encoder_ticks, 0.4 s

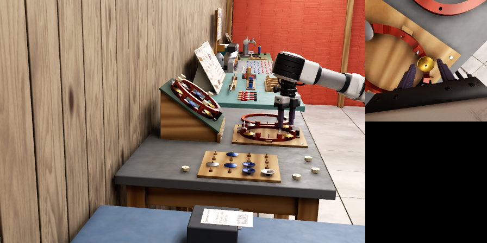R joints -20 106 91 126 78 80 -56, 521 -269 41, 0 -1 -100, -75 -66 0, 54. Torso joints 559. Base. Camera 798 1612 490, 8 -97 -23, -100 -9 1
1820,3256,3082,3482,2930,2953,1411,54,559,0,0,2048

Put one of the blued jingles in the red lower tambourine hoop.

1793,3277,3034,3480,2887,2978,1433,54,559,0,0,2048
